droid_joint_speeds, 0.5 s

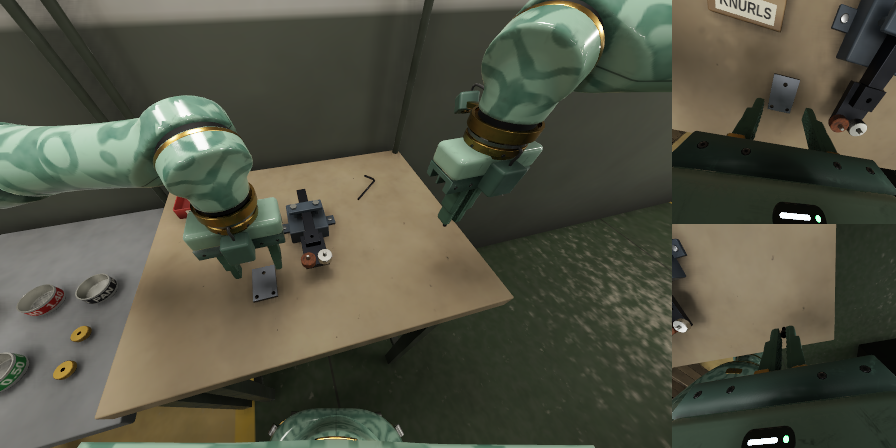R joints 134 45 -107 120 -99 102 -157, 426 -179 132, 0 0 -100, 27 -96 0, 8. L joints 103 39 -83 131 -124 118 -111, 371 130 65, -1 1 -100, 27 -96 -1, 54. Torso joints 240. Base. Camera 186 0 390, 65 0 -76, 0 -100 0

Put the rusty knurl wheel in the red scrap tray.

[0.01, 0.00, 0.00, 0.00, 0.00, 0.01, 0.00, 1.00, -0.05, -0.29, 0.26, -0.20, -0.12, 0.33, 1.27, 0.48, -0.002, 0.000, 0.000, 0.000]
